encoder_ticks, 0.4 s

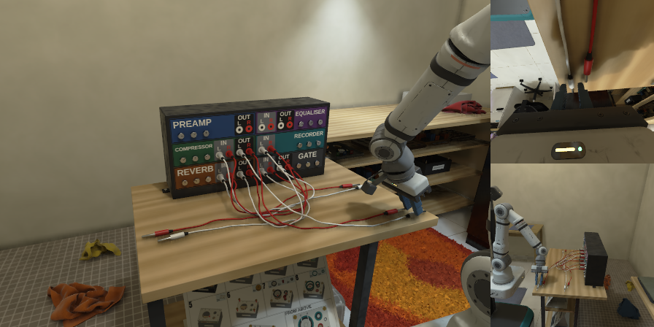R joints 3 3 138 -48 45 121, 412 -133 28, 4 -53 -85, 100 7 0, 21. Torso joints 300. Base. Camera -156 487 422, 90 -27 -35, -29 -96 -1
2079,2078,3621,1498,2555,3419,21,300,0,0,2048

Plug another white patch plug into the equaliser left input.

2080,2095,3632,1471,2532,3455,0,300,0,0,2048
